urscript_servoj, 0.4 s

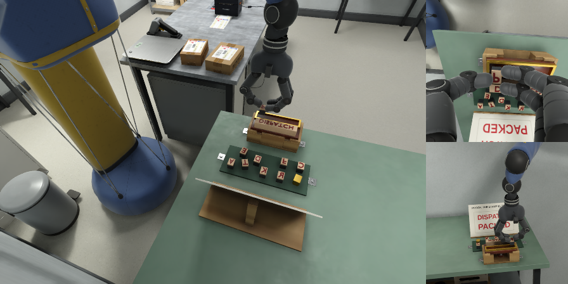R joints 101 -2 -115 80 -74 12 157, 790 146 105, 3 -12 -99, 97 24 0, 11, tips 0 -18 159, 15 15 160, -15 15 160. Torso joints 757. Base. Camera 989 -377 589, -40 51 -76, 82 57 -5
servoj([1.7613, -0.0276, -2.0056, 1.3987, -1.2830, 0.2120, 2.7354])
rq_move(237)
set_thumb([0.000, -0.018, 0.159])
set_index([0.015, 0.015, 0.160])
set_middle([-0.015, 0.015, 0.160])
set_torso([0.757])
set_base([0.000, 0.000, 0.0000])

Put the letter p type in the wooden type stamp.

servoj([1.7630, -0.0493, -2.0217, 1.4143, -1.2926, 0.1670, 2.7668])
rq_move(255)
set_thumb([0.000, -0.012, 0.155])
set_index([0.015, 0.011, 0.158])
set_middle([-0.015, 0.011, 0.158])
set_base([0.000, 0.000, -0.0004])
